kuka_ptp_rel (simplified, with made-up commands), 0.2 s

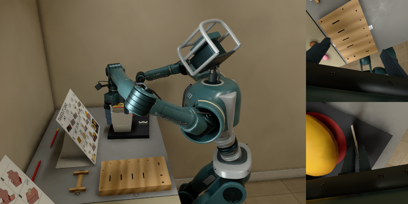R joints 100 59 -115 74 -85 71 -128, 532 -454 60, 10 -6 -99, -62 -78 -1, 9. L joints 132 42 -111 103 -58 92 38, 418 187 289, 0 -1 -100, -30 -95 1, 110. Torso joints 341. Base. Camera -46 1266 836, 25 -89 -38, -96 -26 -2

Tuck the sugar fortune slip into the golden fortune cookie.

R: PTP_REL {A1 -0.33, A2 -0.72, A3 0.41, A4 -1.97, A5 1.73, A6 1.11, A7 -1.63}
R: GRIP(9.6)
